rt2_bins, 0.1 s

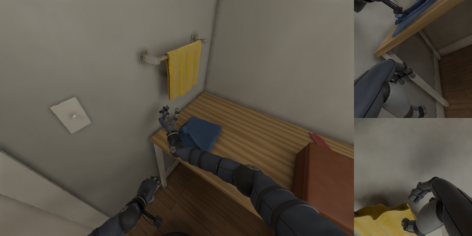R 686 93 1008, 82 -22 52, 33 94 -13, 39, tips 16 18 124, 23 73 125, 6 73 125, -10 40 66, -21 39 60. L 357 142 732, 24 -6 -97, -95 20 -25, 62, tips 15 -8 124, 21 -85 125, 4 -85 125, -13 -86 122, -28 -88 109. Base. Head 6 43. Camera 133 8 1466, 73 7 -68, 10 -100 0

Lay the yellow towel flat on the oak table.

0 132 127 128 127 127 128 169 128 128 128 128 128 128 128 129 129 128 128 128 128 128 128 128 128 128 128 128 128 89 128 128 128 128 128 128 128 128 128 128 128 128 128 128 128 128 128 128 128 128
